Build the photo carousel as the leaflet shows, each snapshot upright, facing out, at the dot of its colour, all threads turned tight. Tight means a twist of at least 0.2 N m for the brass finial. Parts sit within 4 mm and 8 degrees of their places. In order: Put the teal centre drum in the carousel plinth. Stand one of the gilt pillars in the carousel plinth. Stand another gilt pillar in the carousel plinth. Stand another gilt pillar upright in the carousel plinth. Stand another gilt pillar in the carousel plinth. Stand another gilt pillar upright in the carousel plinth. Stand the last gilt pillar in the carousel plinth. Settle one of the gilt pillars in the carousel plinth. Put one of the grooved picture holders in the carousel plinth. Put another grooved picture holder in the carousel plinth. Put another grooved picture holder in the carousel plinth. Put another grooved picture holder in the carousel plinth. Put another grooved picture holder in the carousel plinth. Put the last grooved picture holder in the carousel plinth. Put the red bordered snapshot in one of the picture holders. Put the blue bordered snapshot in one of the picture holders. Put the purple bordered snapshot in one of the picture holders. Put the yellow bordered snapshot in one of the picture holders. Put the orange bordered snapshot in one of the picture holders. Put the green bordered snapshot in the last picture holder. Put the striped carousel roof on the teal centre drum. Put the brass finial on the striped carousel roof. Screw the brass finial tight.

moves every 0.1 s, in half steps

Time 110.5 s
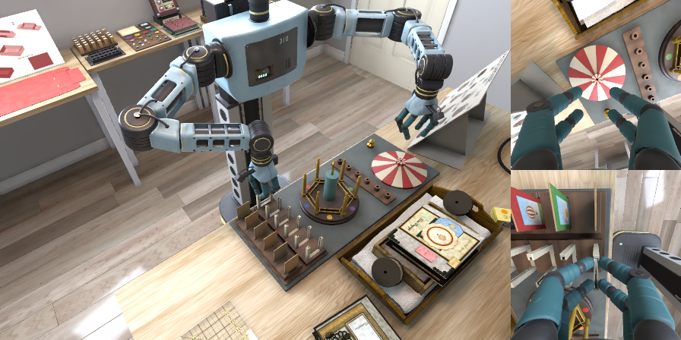C545 R493691418500600500441500581003t519491631i519510631m481510631r481490631e418620413 L613669454500600500401500483036t519526631i519474631m481474631r481526631e616616531

hold
hold
hold
hold
R502478500500498500500
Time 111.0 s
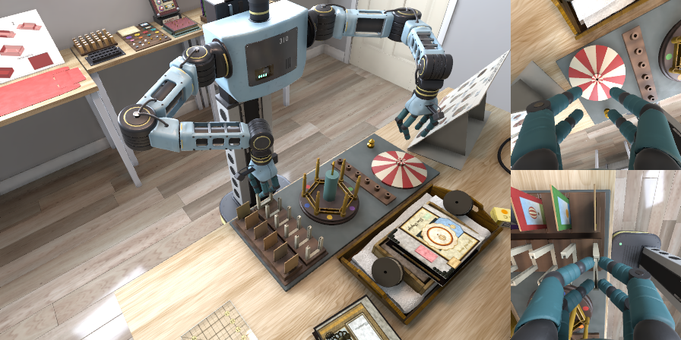C545 R493690418500600500441500581003t519491631i519510631m481510631r481490631e418620413 L613669454500600500401500483036t519526631i519474631m481474631r481526631e616616531

R508454502500494500500e510478494
R526428504500484500500e526470486
R545414509500474500500e545470478
R571408514500460500500
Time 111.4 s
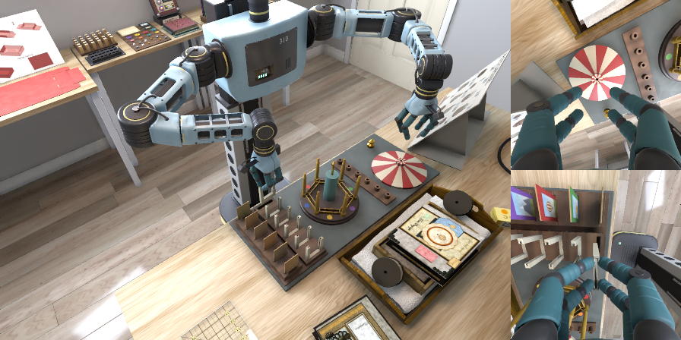C545 R496680418500600500435500576003t519491631i519510631m481510631r481490631e421616411 L613669454500600500401500483036t519526631i519474631m481474631r481526631e616616531

R589408516500450500500
R600412519500442500500
R604416520500438500500
R608418521500436500500
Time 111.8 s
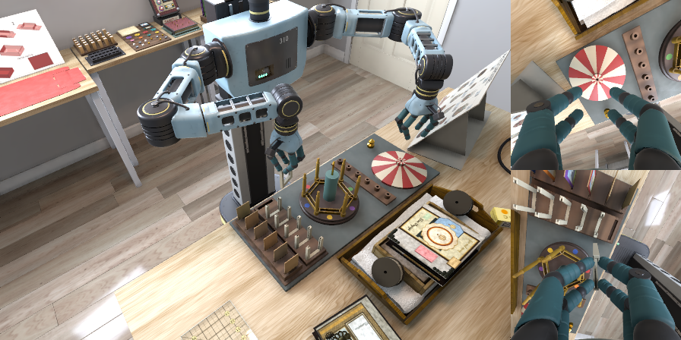C545 R510667420500600500417500556003t519491631i519510631m481510631r481490631e437611406 L613669454500600500401500483036t519526631i519474631m481474631r481526631e616616531

R610422522500436498500
R610424522500436498500
R610428522500436498500
R612442520499434498500t500505499i500491496
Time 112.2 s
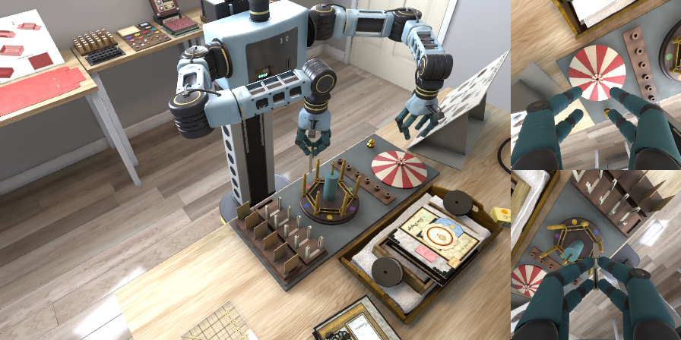C545 R531652424499600500401499517003t519491631i519510631m481510631r481490631e458605406 L613669454500600500401500483036t519526631i519474631m481474631r481526631e616616531

R614462523499432498500
R612492520499434498500
R607520519499438498500
R585556515499450498500
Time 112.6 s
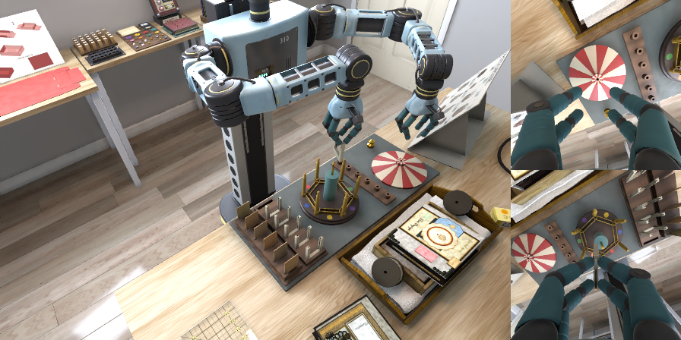C545 R551648428498600500403499478003t518491631i519510631m481510631r481490631e477604412 L613669454500600500401500483036t519526631i519474631m481474631r481526631e616616531

R562586509499462496500
R532612504499478496500
R512626501
R500632500
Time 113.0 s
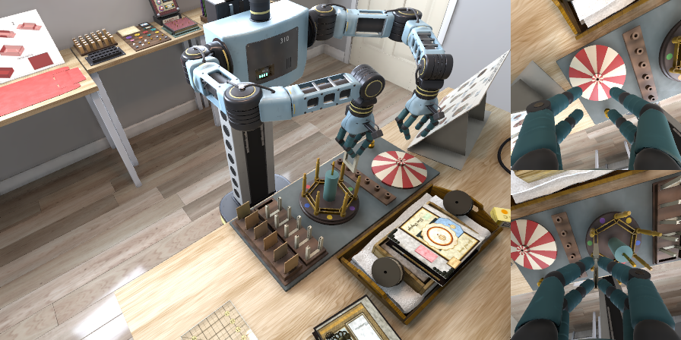C545 R560665429499600500408499461003t518491631i519510631m481510631r481490631e485611415 L613669454500600500401500483036t519526631i519474631m481474631r481526631e616616531

R496626499
R494604499
R494578499
R494546499
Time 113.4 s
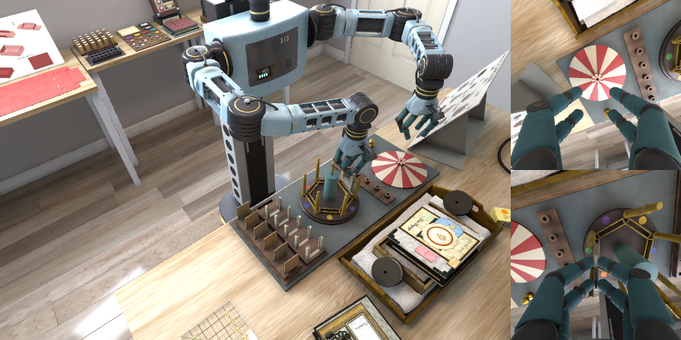C545 R560683429500600500408500461003t518491631i519510631m481510631r481490631e485620416 L613669454500600500401500483036t519526631i519474631m481474631r481526631e616616531

hold
hold
hold
hold
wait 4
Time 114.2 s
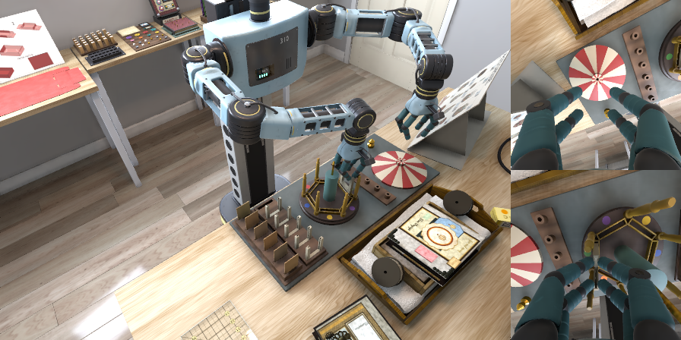C545 R559686429500600500408500461003t518491631i519510631m481510631r481490631e484621416 L613669454500600500401500483036t519526631i519474631m481474631r481526631e616616531

R496498501
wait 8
R498504500
R500508498
R500508498
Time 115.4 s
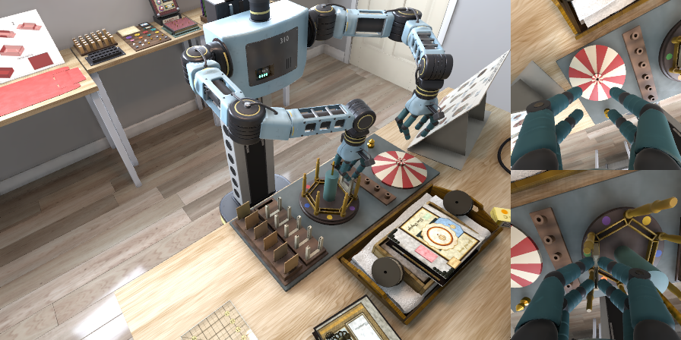C545 R559687429500600500408500461003t518491631i519510631m481510631r481490631e484621416 L613669454500600500401500483036t519526631i519474631m481474631r481526631e616616531

R500506500
R498504501
R498506501500500502500
R498508501
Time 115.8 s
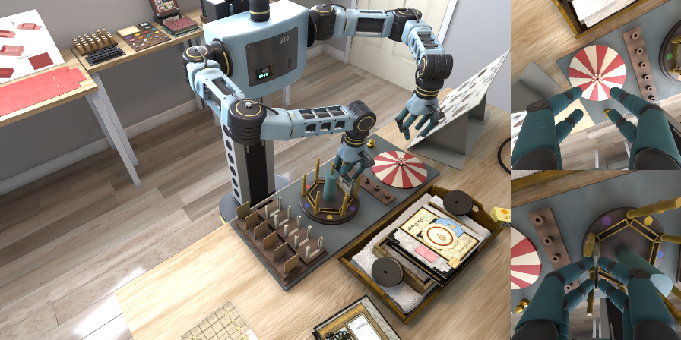C545 R560688429499600500408499461003t518491631i519510631m481510631r481490631e485622416 L613669454500600500401500483036t519526631i519474631m481474631r481526631e616616531

R500510502499500504500
R500512502497500503500
R500512502
hold
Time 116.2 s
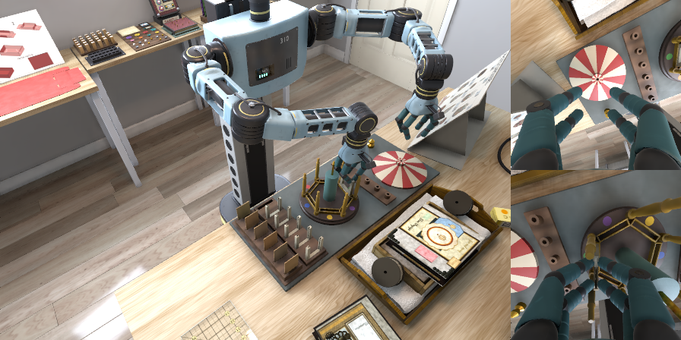C545 R560690429498600499408497461003t518491631i519510631m481510631r481490631e486622417 L613669454500600500401500483036t519526631i519474631m481474631r481526631e616616531

R498506500
hold
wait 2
Rt500503499i500496499m500496499r500504499
Rt501500500i500501500m500501500r500501500
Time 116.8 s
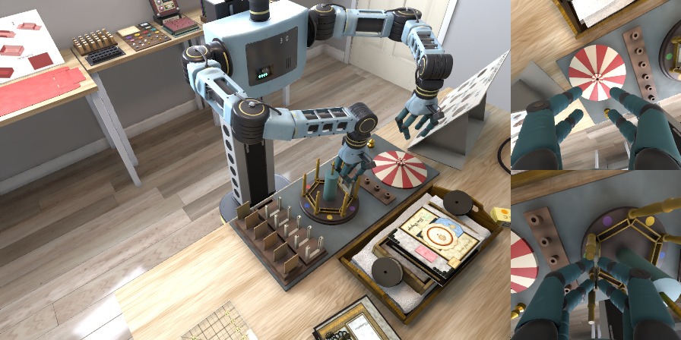C545 R560690429498600499408497461003t518491631i519510631m481510631r481490631e487623417 L613669454500600500401500483036t519526631i519474631m481474631r481526631e616616531

Rt500498500i500502500m500502500r500498500
Rt500496500i500504500m500504500r500496500
R498500501
R497498503500500500500t500496500i500502500
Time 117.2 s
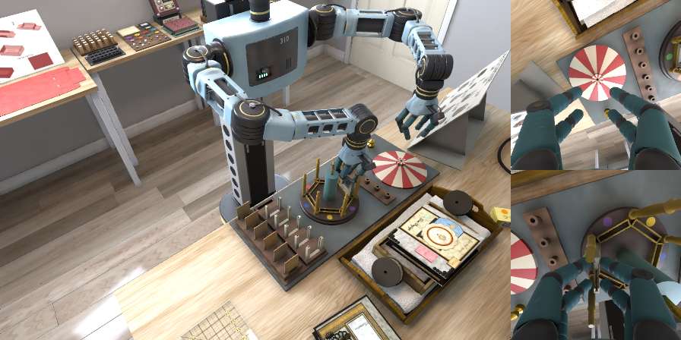C545 R560691429498600499408497461010t518487632i519514631m481514631r481486631e487623417 L613669454500600500401500483036t519526631i519474631m481474631r481526631e616616531

Rt500498500r500499500
hold
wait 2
R498478500
R498452500
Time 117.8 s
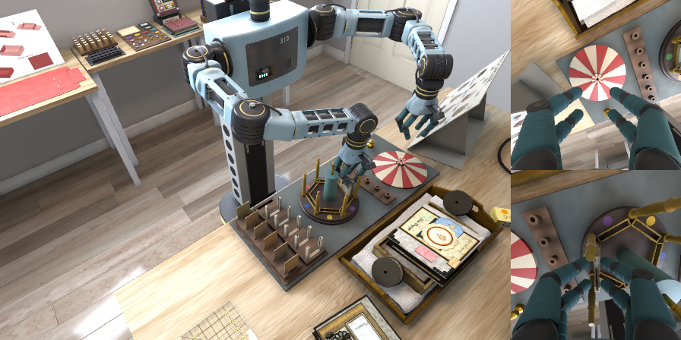C545 R560690429497600499408497461012t518486632i519514631m481514631r481486631e487623417 L613669454500600500401500483036t519526631i519474631m481474631r481526631e616616531

R498418500
R496394501
R488384499500506500500
R475386494500514500500
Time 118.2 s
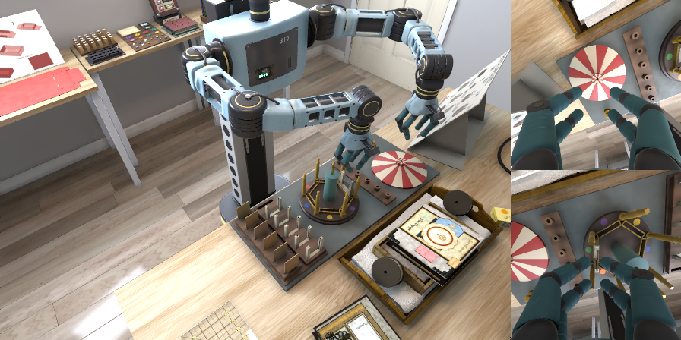C545 R560675429498600499408498462012t518485632i519514631m481515631r481486631e486615416 L613669454500600500401500483036t519526631i519474631m481474631r481526631e616616531

R450408485500528500500
R426432475500544500500
R403468469500560500500e413482461
R388498463500570500500e398496462
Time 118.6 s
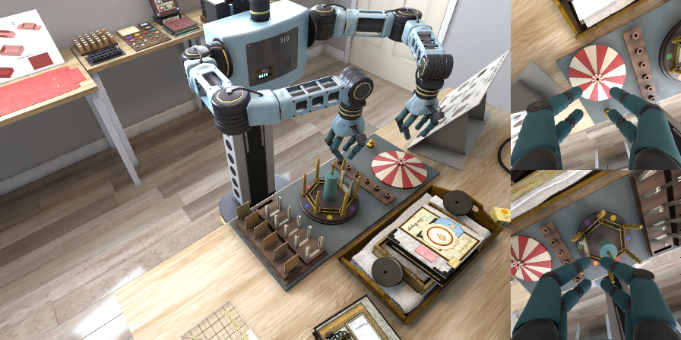C545 R552662426499600498402498478012t518485632i519514631m481515631r481486631e475609410 L613669454500600500401500483036t519526631i519474631m481474631r481526631e616616531

R380526461502574500500e385506467
R378544461502576500500
R380556461502574500500
R382562462500574500500
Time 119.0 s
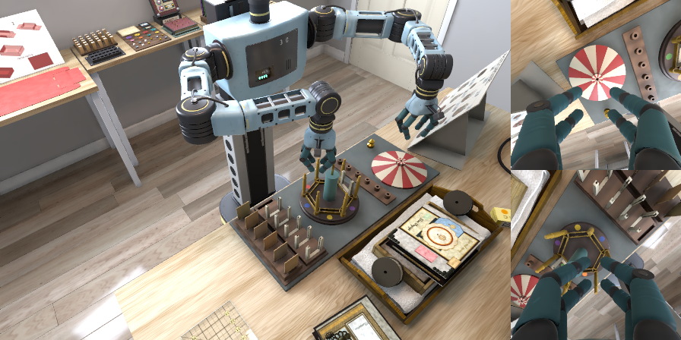C545 R530667418499600499403500526012t518485632i519514631m481515631r481486631e455611405 L613669454500600500401500483036t519526631i519474631m481474631r481526631e616617531

R383568464500572500500
R383570464502572500500
R389566466502570500500
R397562468502564500500
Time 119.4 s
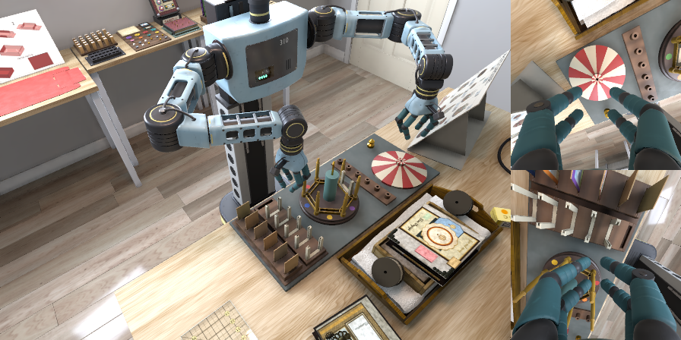C545 R511679412500600500423500564012t518485632i519514631m481515631r481486631e435616407 L613669454500600500401500483036t519526631i519474631m481474631r481526631e616617531

R420552475500550500500
R442542483500534500500
R469526492500518502500
R486512497500508502500
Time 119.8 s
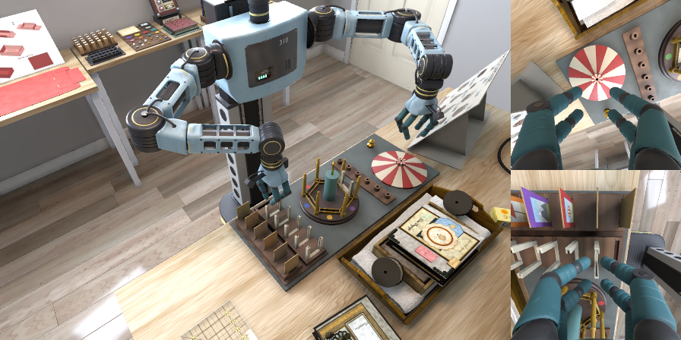C545 R500687408500600500441500580012t518485632i519514631m481515631r481486631e424619410 L613669454500600500401500483036t519526631i519474631m481474631r481526631e616617531

hold
R500500502
hold
hold
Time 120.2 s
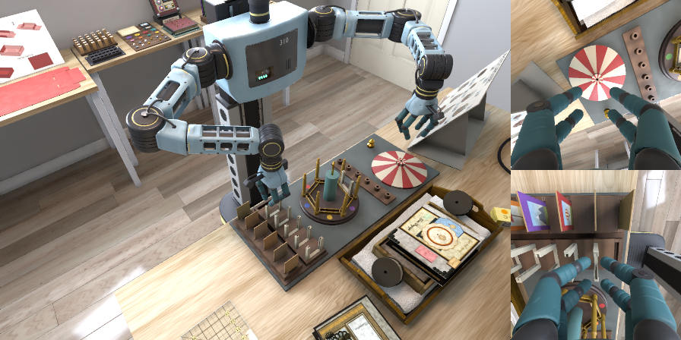C545 R499688408500600500441500581012t518485632i519514631m481515631r481486631e424619410 L613669454500600500401500483036t519526631i519474631m481474631r481526631e616617531

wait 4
R501498502
hold
hold
hold
R498512501t500497500i500503500m500503500r500497500
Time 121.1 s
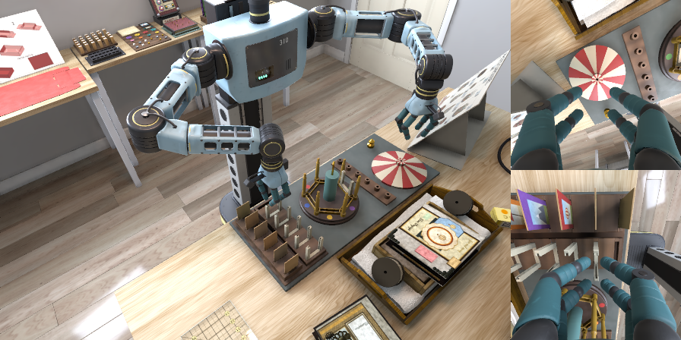C545 R500687408500600500441500581012t518485632i519514631m481515631r481486631e424619410 L613669454500600500401500483036t519526631i519474631m481474631r481526631e616617531

R498524501
R498530501i500503500m500502500
R500528502
R500518502
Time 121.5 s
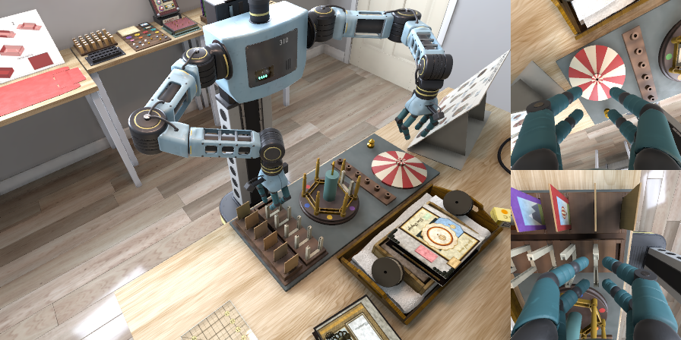C545 R499692408499600500441499581018t518483632i519517631m481517631r481483631e425620410 L613669454500600500401500483036t519526631i519474631m481474631r481526631e616617531

hold
hold
hold
Rt500506500i500495500m500494500r500505500
R500500502
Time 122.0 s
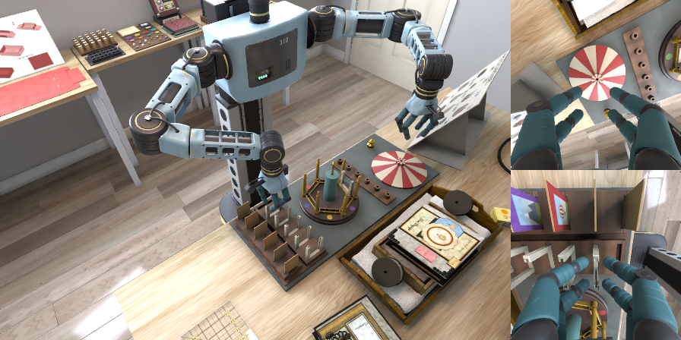C545 R500693408500600500441500581018t518483632i519517631m481517631r481483631e425621410 L613669454500600500401500483036t519526631i519474631m481474631r481526631e616617531

Rt500506500r500505500
Rt500506500i500495500m500494500r500506500
Rt500506500i500495500m500494500r500505500
Rt500502499i500495500m500499500r500506500
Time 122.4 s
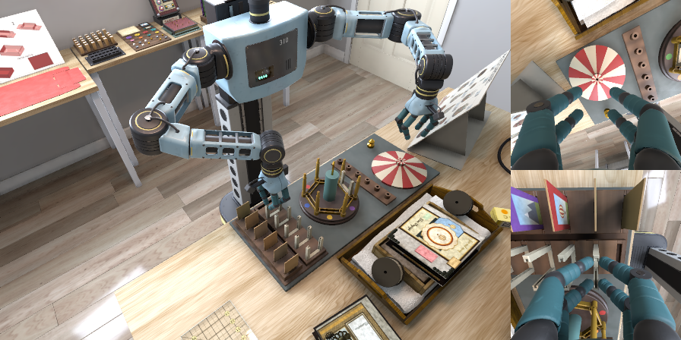C545 R500693408500600500441500581005t518490632i519511631m481511632r481489632e425621410 L613669454500600500401500483036t519526631i519474631m481474631r481526631e616617531

Rt500504498i500496498m500495497r500504498
Rt500507497i500492496m500490495r500509496
Rt500507497m500489495r500508496
Rm500490496r500508496
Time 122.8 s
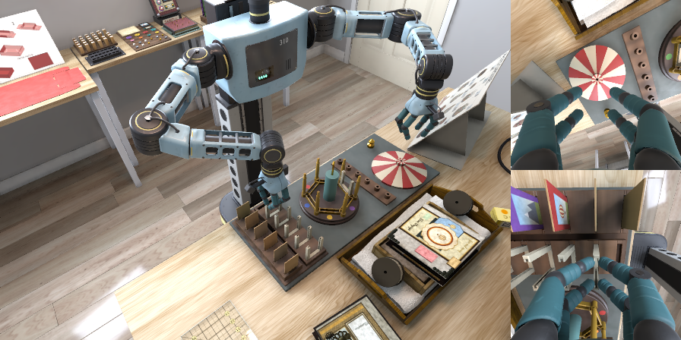C545 R500693408500600500441500581003t518491631i519511631m481510631r481490631e425621410 L613669454500600500401500483036t519526631i519474631m481474631r481526631e616617531

Rm500491496
R500494502
R500488502
R500482502
R498480501
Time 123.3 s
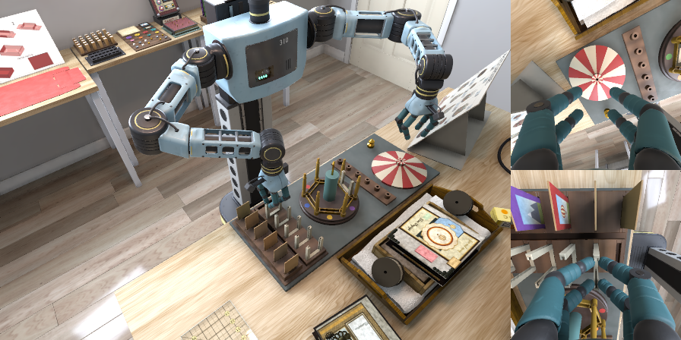C545 R500691408500600500441500581003t518491631i519511631m481510631r481490631e425620410 L613669454500600500401500483036t519526631i519474631m481474631r481526631e616617531

hold
hold
hold
hold
Rt500504498i500494497m500493497r500506497
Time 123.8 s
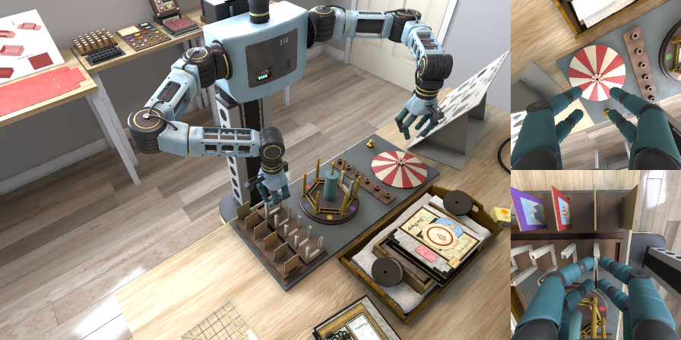C545 R500690408500600500441500581003t518491631i519511631m481510631r481490631e425620410 L613669454500600500401500483036t519526631i519474631m481474631r481526631e616617531

Rt500501499i500498499m500498499r500502499
Rt500499500i500501500m500501500r500499500
Rt500497500i500503500m500503500r500497500
Rt500495500i500505500m500505500r500495500
Rt500492500i500507500m500507500r500493500
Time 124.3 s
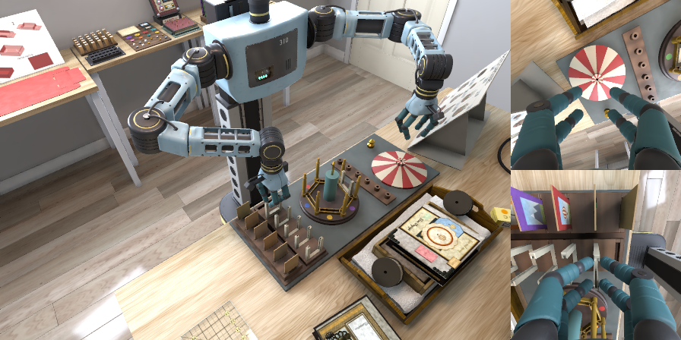C545 R500690408500600500441500581009t518488631i519514631m481513631r481487631e425620410 L613669454500600500401500483036t519526631i519474631m481474631r481526631e616617531

Rt500494500i500504500m500504500r500496500
Rt500497500i500501500
hold
hold
R500510502e502496499
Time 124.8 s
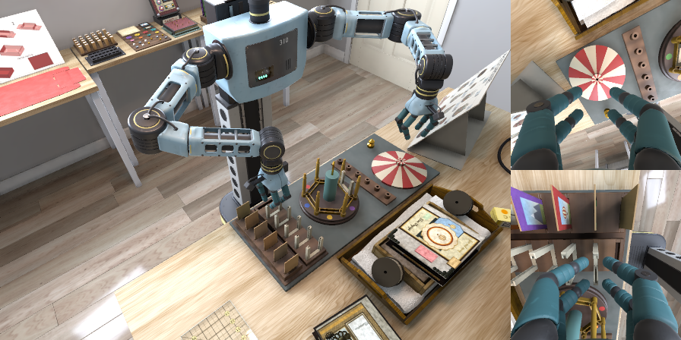C545 R500690408500600500441500581018t518483631i519517631m481517631r481483631e425620410 L613669454500600500401500483036t519526631i519474631m481474631r481526631e616617531

R498520501
R498520501
hold
hold
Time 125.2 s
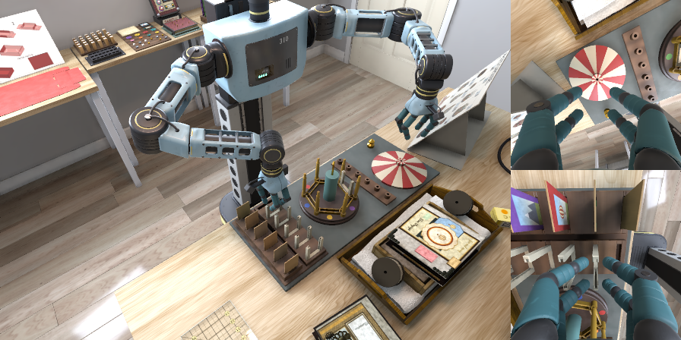C545 R499693408499600500441500581018t518483631i519517631m481517631r481483631e425620410 L613669454500600500401500483036t519526631i519474631m481474631r481526631e616616531

hold
hold
Rt500505500i500495500m500495500r500505500
hold
Rt500505500m500495500r500505500
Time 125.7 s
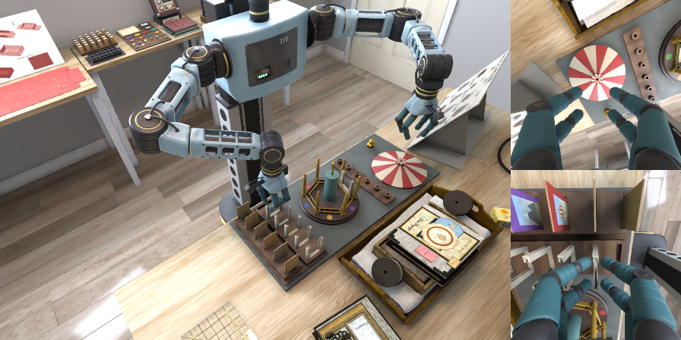C545 R499693408500600500441500581010t518487631i519513631m481513631r481487631e425620410 L613669454500600500401500483036t519526631i519474631m481474631r481526631e616616531

Rt500505500i500495500m500495500r500505500
Rt500505500i500495500m500495500r500505500
Rt500505500i500495500m500495500r500505500
Rt500502498i500497498m500496498r500503498
Rt500505497i500491496m500491496r500508496
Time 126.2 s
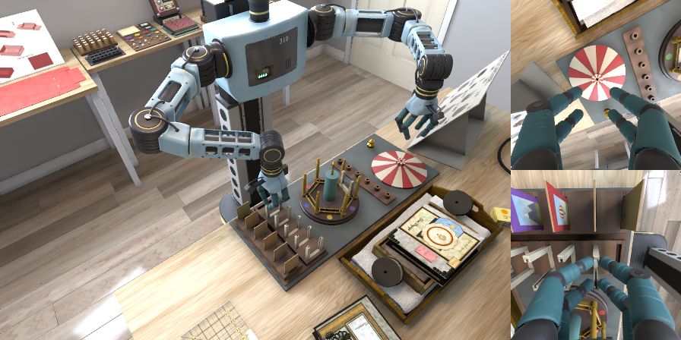C545 R499693408500600500441500581005t518490631i519511632m481511632r481490631e425620410 L613669454500600500401500483036t519526631i519474631m481474631r481526631e616616531

Rm500491495
Rm500492496
R500496502i500492497
R500490502
R500486500
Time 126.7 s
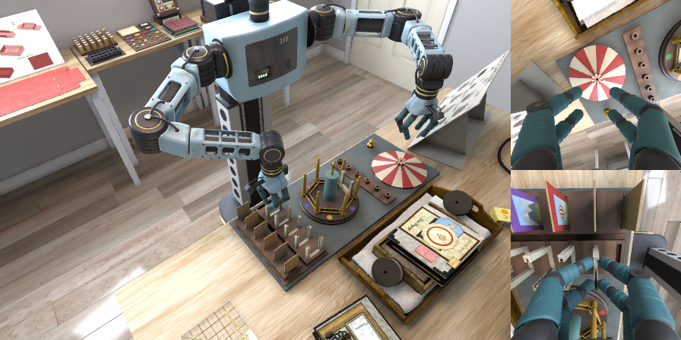C545 R499693408500600500441500581004t518490631i519510631m481510631r481490631e425620410 L613669454500600500401500483036t519526631i519474631m481474631r481526631e616616531

R500482500
R500484500
R500488502
hold
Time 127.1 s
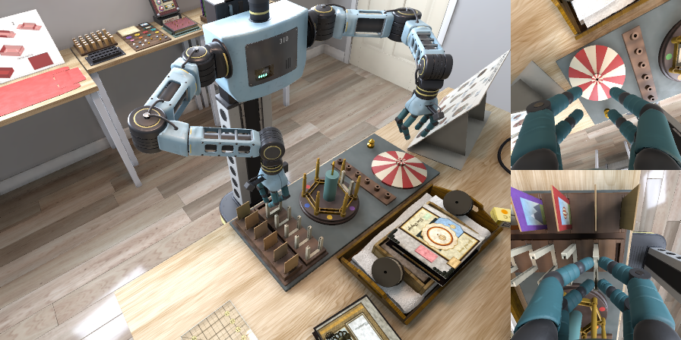C545 R500690408500600500441500581004t518490631i519510631m481510631r481490631e425619410 L613669454500600500401500483036t519526631i519474631m481474631r481526631e616616531

hold
hold
R502478500
R508456502
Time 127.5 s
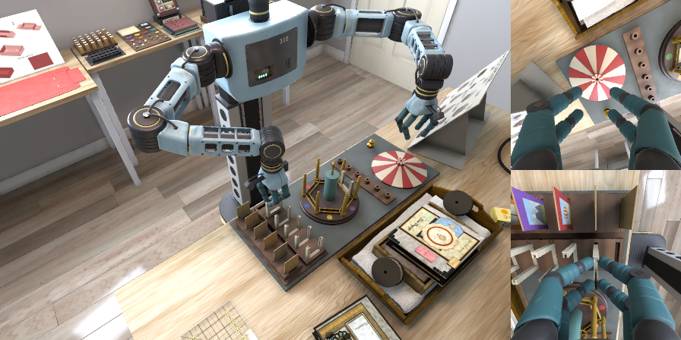C545 R500688408500600500441500581004t518490631i519510631m481510631r481490631e425619410 L613669454500600500401500483036t519526631i519474631m481474631r481526631e616616531

R524430504500496500500
R544418505500494500500
R573418506500488500500
R595424508500486500500
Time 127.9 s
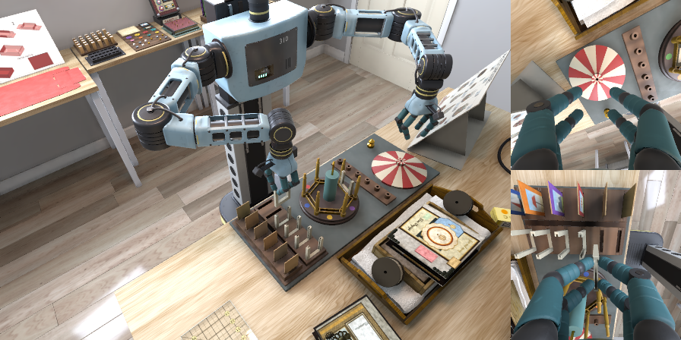C545 R508675409500600500438500578004t518490631i519510631m481510631r481490631e430615408 L613669454500600500401500483036t519526631i519474631m481474631r481526631e616616531

R609432511500484500500
R615434511500484498500e616472488
R617434511500484498500
R615434511499482498500
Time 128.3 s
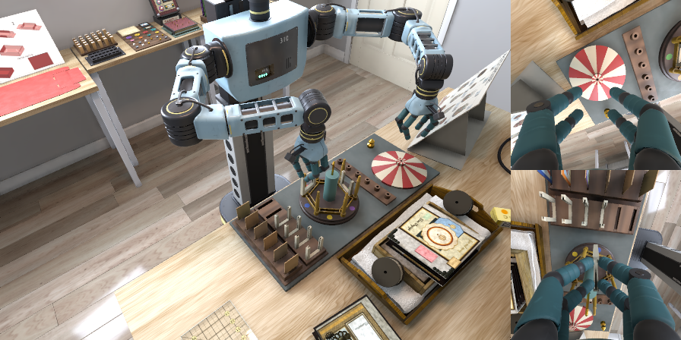C545 R528664410499600501431499572004t518490631i519510631m481510631r481490631e449611405 L613669454500600500401500483036t519526631i519474631m481474631r481526631e616616531

R614436513499482498500
R612440512499484498500
R607458511499486498500
R597482508499486498500
